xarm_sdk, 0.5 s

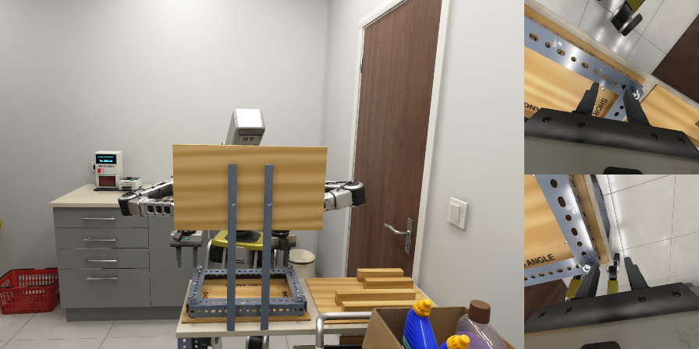R 386 -96 79, -1 -1 -100, 27 -96 0, 45. L 305 232 79, -5 -2 -100, -56 83 2, 45. Base. Camera 1503 411 631, -96 -20 -17, -21 98 3
right.set_servo_cartesian([386.2, -95.6, 79.5, 179.8, 0.4, 15.6])
right.set_gripper_position(345)
left.set_servo_cartesian([304.6, 231.7, 79.3, 179.1, -3.1, -145.7])
left.set_gripper_position(348)
base.move(0.0, 0.0, 0.0)

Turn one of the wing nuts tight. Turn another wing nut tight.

right.set_servo_cartesian([371.9, -62.1, 78.2, 179.7, 0.3, 15.6])
left.set_servo_cartesian([281.2, 258.0, 78.6, 179.2, -3.0, -145.6])
base.move(-0.1, 0.0, 0.0)
